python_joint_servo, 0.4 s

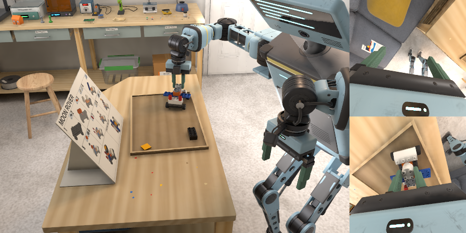R joints 114 99 -85 115 -89 90 -32, 352 -524 917, 1 0 -100, -75 66 -1, 31. L joints -16 134 56 99 120 -88 43, 496 284 1080, 0 0 -100, 0 -100 0, 110. Torso joints 387. Camera 1013 702 1628, -39 -75 -54, -88 47 -2
right.servo_j([1.984, 1.721, -1.478, 2.014, -1.557, 1.567, -0.553])
right.gripper.move(0.031)
left.servo_j([-0.278, 2.341, 0.981, 1.722, 2.092, -1.532, 0.750])
left.gripper.move(0.110)
torso.move(0.387)

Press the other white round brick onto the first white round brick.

right.servo_j([1.983, 1.721, -1.469, 2.017, -1.554, 1.581, -0.549])
right.gripper.move(0.021)
left.servo_j([-0.276, 2.340, 0.982, 1.723, 2.093, -1.534, 0.749])
